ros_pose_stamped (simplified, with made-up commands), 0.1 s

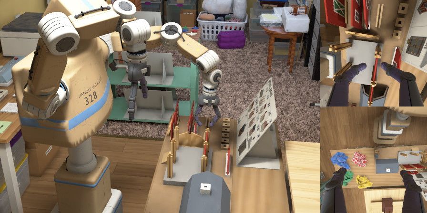R 337 -235 534, 0 0 -100, 0 100 0, 126, tips 0 -74 146, 0 74 147. L 475 295 189, -7 -2 -100, 96 25 -7, 33, tips 0 25 146, 0 -25 146. Base. Camera 722 -1436 1181, -23 86 -46, 97 25 -1
right_pose: {position: {x: 0.3373, y: -0.2347, z: 0.5344}, orientation: {x: -0.001, y: -1.000, z: -0.001, w: 0.001}}
right_gripper: {position: 0.1261}
right_thumb: {thumb_x: 0.0000, thumb_y: -0.0744, thumb_z: 0.1461}
right_index: {index_x: 0.0000, index_y: 0.0736, index_z: 0.1467}
left_pose: {position: {x: 0.4752, y: 0.2953, z: 0.1890}, orientation: {x: -0.610, y: -0.792, z: 0.030, w: 0.020}}
left_gripper: {position: 0.0333}
left_thumb: {thumb_x: 0.0000, thumb_y: 0.0251, thumb_z: 0.1456}
left_index: {index_x: 0.0000, index_y: -0.0248, index_z: 0.1461}
base: {forward: 0.0000, left: 0.0000, turn_left: 0.000}

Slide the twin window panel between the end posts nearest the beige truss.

right_pose: {position: {x: 0.3378, y: -0.2366, z: 0.5344}, orientation: {x: 0.000, y: -1.000, z: -0.001, w: 0.001}}
left_pose: {position: {x: 0.4761, y: 0.2939, z: 0.1895}, orientation: {x: -0.610, y: -0.792, z: 0.030, w: 0.020}}
left_gripper: {position: 0.0338}
left_thumb: {thumb_x: 0.0000, thumb_y: 0.0252, thumb_z: 0.1455}
left_index: {index_x: 0.0000, index_y: -0.0249, index_z: 0.1461}
base: {forward: 0.0136, left: -0.0165, turn_left: 0.071}
